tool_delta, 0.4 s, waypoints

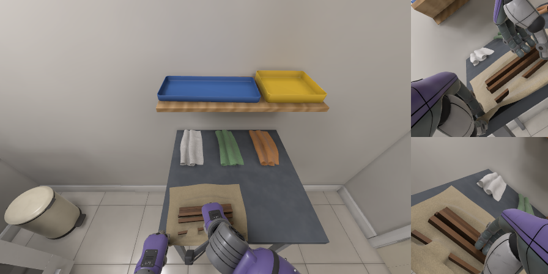R 12 591 174, 0 100 0, -17 0 99, 42, tips 15 18 125, 21 75 126, 4 74 125, -12 74 122. L -129 612 115, 0 96 27, 0 27 -96, 0, tips 16 -44 122, 20 -57 125, 4 -55 124, -13 -52 122. Base. Head 0 45. Camera 631, 0 70 71, 100 0 0

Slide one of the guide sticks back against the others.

R501500506500500500483t500509500i500490500m500492500r500492500 Lt501492497i500507498m500501499r500500500 B500500500
